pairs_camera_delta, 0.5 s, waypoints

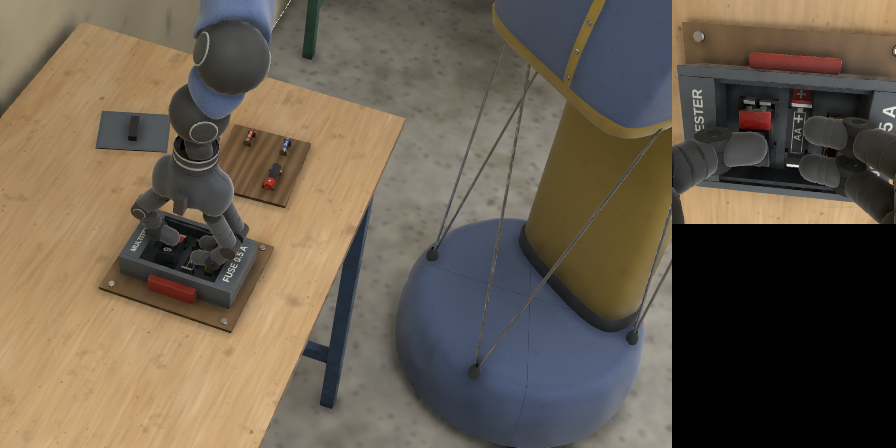R -211 34 1585, -16 66 74, 94 33 -9, 24, tips 0 -24 157, 15 23 161, -15 23 160. Base. Camera 1243, 10 -68 -73

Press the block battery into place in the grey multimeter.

position x=-1 y=+11 z=+11 rotation rx=-0.2 ry=+0.0 rz=+0.4 grip=+1 thumb thumb_x=+0 thumb_y=-2 thumb_z=+3 index index_x=+0 index_y=+0 index_z=+0 middle middle_x=+0 middle_y=+0 middle_z=+0 | base forward=+0 left=+0 turn_left=+0.0
